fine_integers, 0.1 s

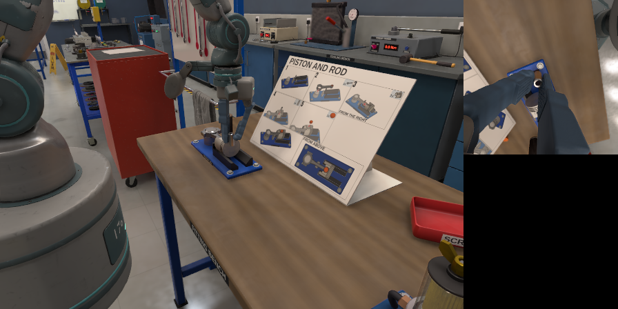R 437 143 116, -2 -1 -100, -94 34 2, 12. Camera 336 -566 417, 13 89 -44, 99 -16 -3
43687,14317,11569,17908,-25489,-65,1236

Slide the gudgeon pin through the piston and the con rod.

43641,17193,12549,20081,-23852,-145,707
